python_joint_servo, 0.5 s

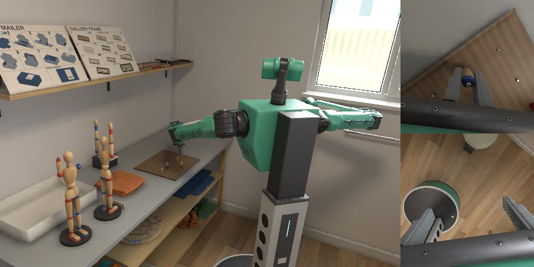R joints 23 87 -21 123 -92 93 -146, 420 -458 279, 0 0 -100, 0 -100 0, 110. L joints 64 23 -68 39 81 -74 -77, 772 265 47, 1 -26 -97, -100 -4 0, 18. Torso joints 702. Base. Camera -1159 783 927, 89 -30 -34, -30 -95 6
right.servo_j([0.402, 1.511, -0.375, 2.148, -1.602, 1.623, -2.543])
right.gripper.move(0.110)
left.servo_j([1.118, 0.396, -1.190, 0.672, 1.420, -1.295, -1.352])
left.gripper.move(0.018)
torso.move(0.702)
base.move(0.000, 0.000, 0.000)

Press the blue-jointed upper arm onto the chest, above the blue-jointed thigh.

right.servo_j([0.402, 1.512, -0.374, 2.150, -1.601, 1.623, -2.541])
left.servo_j([1.142, 0.506, -1.221, 0.873, 1.448, -1.337, -1.246])
left.gripper.move(0.000)
